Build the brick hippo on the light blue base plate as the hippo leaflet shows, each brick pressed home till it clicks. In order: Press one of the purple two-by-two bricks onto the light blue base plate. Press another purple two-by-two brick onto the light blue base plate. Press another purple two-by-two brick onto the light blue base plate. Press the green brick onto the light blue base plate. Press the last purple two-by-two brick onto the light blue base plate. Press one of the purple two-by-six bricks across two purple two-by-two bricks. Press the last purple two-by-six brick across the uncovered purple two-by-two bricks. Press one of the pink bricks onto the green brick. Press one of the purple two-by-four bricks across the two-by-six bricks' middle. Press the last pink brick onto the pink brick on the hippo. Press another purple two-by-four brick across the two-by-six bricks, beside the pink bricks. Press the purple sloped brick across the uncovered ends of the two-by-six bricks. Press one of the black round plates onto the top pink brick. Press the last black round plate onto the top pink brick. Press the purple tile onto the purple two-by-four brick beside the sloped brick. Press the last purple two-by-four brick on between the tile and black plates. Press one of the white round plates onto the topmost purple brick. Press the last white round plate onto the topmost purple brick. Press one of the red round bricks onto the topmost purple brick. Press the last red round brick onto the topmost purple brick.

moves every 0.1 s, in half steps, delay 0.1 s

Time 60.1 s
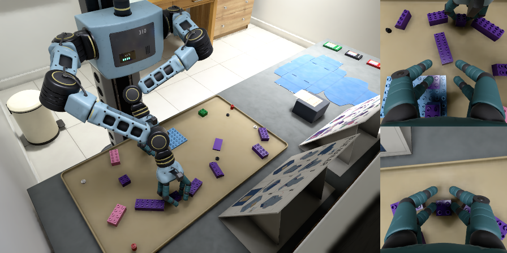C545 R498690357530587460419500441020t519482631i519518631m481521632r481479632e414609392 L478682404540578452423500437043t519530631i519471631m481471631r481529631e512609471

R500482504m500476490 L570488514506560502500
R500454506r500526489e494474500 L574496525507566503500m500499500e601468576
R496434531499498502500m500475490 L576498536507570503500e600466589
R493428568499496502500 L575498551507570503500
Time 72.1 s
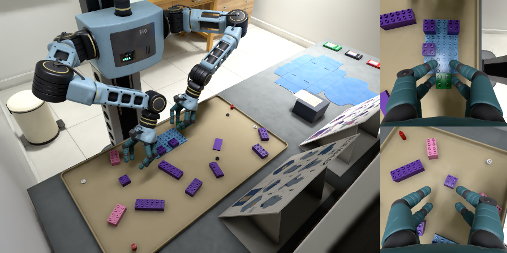C545 R459680384471580448413500549045t519469631i519531631m481531631r481470631e410602392 L494682437464587467433500574021t519518631i519481631m481479632r481521632e552608516

R442498445494556504500
R464498466497536503500 Lr500471487
R481498484 Lm500529487
Lr500470486
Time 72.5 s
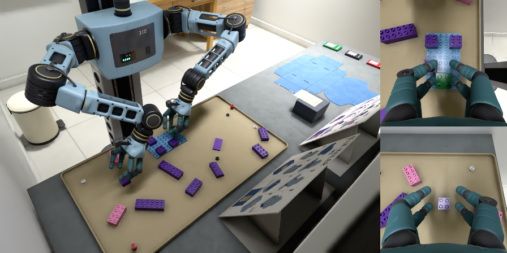C545 R449680374453578459434500576045t519469631i519531631m481531631r481470631e406604391 L489682431463587467433500574021t519518631i519481631m481479632r481521632e550609509

hold
Lm500530486
hold
Lr500469485
Lm500531486
Lr500468485
Lm500531485
Lm500532485r500468484
hold
Lm500532484
Lm500533484r500467483
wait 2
R501498503 L501498503m500534483r500466482
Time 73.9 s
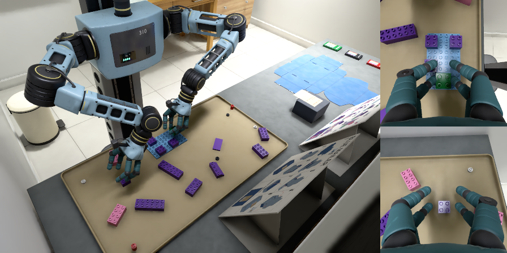C545 R448680374451578460437500577045t519469631i519531631m481531631r481470631e405604391 L489682431463587466433500574021t519518631i519481631m481479632r481520632e550609509

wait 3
Lm500535482r500465482
hold
Lr500465481
R499508502 L499506504m500536481
R499524504 L499516504r500464481
R499538504 L499526504r500464480
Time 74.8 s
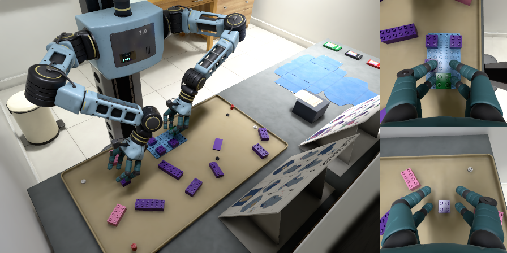C545 R448680374451578460437500577045t519469631i519531631m481531631r481470631e406604391 L489682431463587466433500574021t519518631i519481631m481479632r481520632e550609509

R499546504 L497530501m500537480
R499542504 L498526499
R499532504 L498518499r500463480
R499520502 L498510499
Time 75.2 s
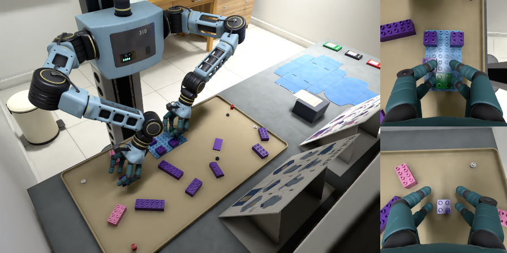C545 R448687374451578460437500577045t519469631i519531631m481531631r481470631e407608391 L489687431463587467433500574021t519518631i519481631m481479632r481520632e550611508

L499506502m500538479
L499506502r500463479
L499506502
L499510502
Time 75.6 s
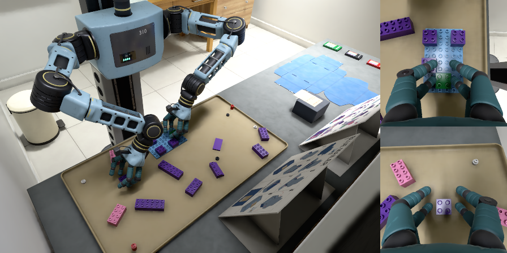C545 R448689374451578460437500577045t519469631i519531631m481531631r481470631e408609391 L489688431463587466433500574021t519518631i519481631m481479632r481520632e550612508

L499514502r500462479
L499520502
L499522502
L499520502
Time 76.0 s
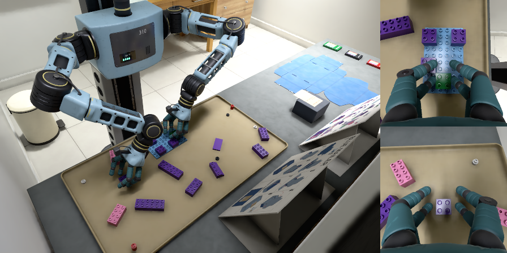C545 R448689374451578460437500577045t519469631i519531631m481531631r481470631e408609391 L489689431463587466433500574021t519518631i519481631m481479632r481520631e550612507

L499520502
hold
R500500500
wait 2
R500502500t500512500i500488500m500488500r500512500 L499508502t500513500i500488500m500527485r500473485
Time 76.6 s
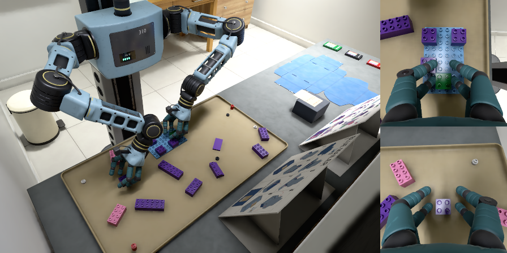C545 R448689374451578460437500577045t519469631i519531631m481531631r481470631e408609391 L489689431464587466433501574021t519518631i519481631m481480631r481520631e549612507

L499500502t500516500i500485500m500522487r500478487
Rt500506500i500495500m500494500r500505500 L499498502m500520488r500480488
Rt500507498i500488497m500488497r500512497 Li500492500m500518490r500482490
Rt500514495i500478491m500476491r500523491 L500496504m500516492r500484492
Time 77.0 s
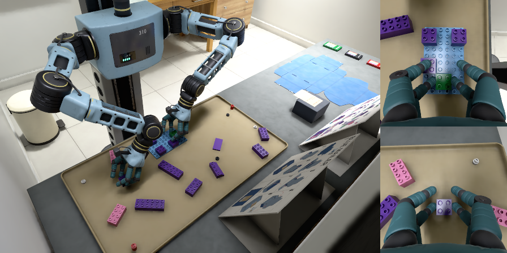C545 R448690374451578460437500577026t519479631i519522631m481524631r481478631e408609391 L489689430463587467433500574048t519533631i519468631m481479629r481521629e549613507

Rt500522490i500467483m500465483r500534483 Lm500514494r500486494
R499500502t500516492i500475486m500467484r500532484 Lm500512495r500488495
Rt500490504i500514506m500497500r500502500 Lm500510497r500491497
Lm500508498r500493498
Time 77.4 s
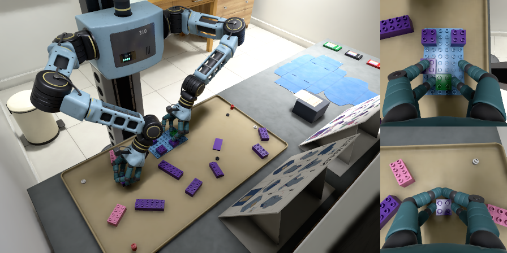C545 R448690374451578460437500577000t519492626i519503624m481521631r481480631e408609391 L489689431463587466433500574051t519534631i519466631m481479628r481521628e550612508

Ri500516507m500496500r500503501 Lm500505499r500495499
Rt500496502i500509503r500505500 Lm500503500r500497500
Rm500494499 Lm500501500r500499500
Rm500493499r500506499 Lm500499501r500501501
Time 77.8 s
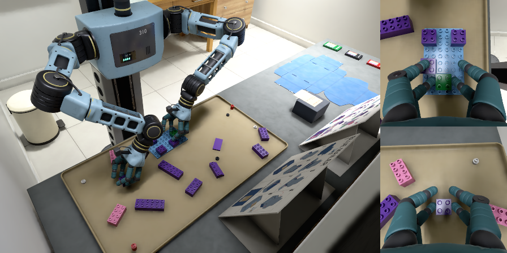C545 R448690374451578460437500577020t519481631i519518631m481522632r481478632e408609391 L489689431463587466433500574051t519534631i519466631m481478629r481522629e550612508

Rm500492499r500507499 Lm500497501r500503501
Lm500495502r500505502
Rm500491498r500508498 Lm500493501r500507501
Rm500490497r500509498 Lm500492501r500508501
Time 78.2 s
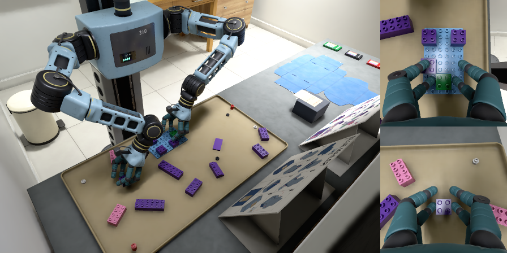C545 R448690374451578460437500577021t519482631i519519631m481522632r481478632e408609391 L489689431463587466433500574051t519534631i519466631m481475630r481526630e550612508

Rr500509497 Lm500493501r500507501
Rm500489497r500510497
hold
R497494501m500488496r500511497 Lt500505500i500494500m500493500r500507500
R499470502500498500500r500511496e496482500 Lt500517500i500482500m500482500r500518500
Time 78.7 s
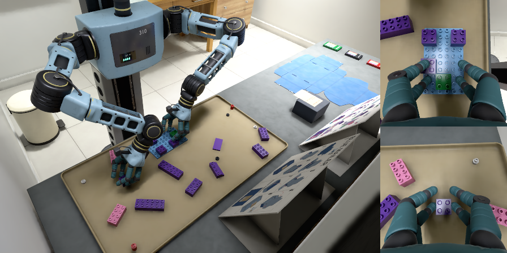C545 R448690374451578460437500577021t519482631i519519631m481522632r481478632e408609391 L489689431463587466433500574051t519534631i519466631m481467631r481533631e550612508

R501440503500494500500m500487496r500512496e493466502 Lt500528500i500471500m500471500r500529500
R513422510500476500500m500487495 L499498502
R527422519500456500500r500513496 L499494502
R541432531499434502500m500486495r500514495 L503474503
